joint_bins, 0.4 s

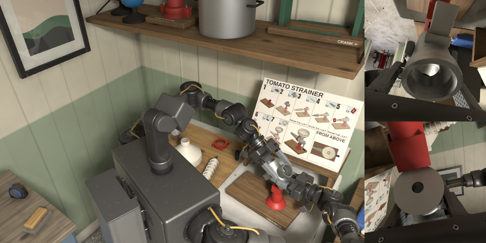R joints 75 40 -97 91 2 49 -109, 525 -53 186, -20 98 -1, -98 -20 0, 56. L joints 94 26 -94 109 -29 -2 94, 526 -65 220, 16 -82 -54, 98 19 1, 85. Torso joints 730. Base. Camera -235 -622 1076, 42 71 -56, 84 -54 -6

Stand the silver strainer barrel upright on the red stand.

128 128 128 128 128 128 128 106 136 147 133 142 121 137 133 197 128 128 128 128
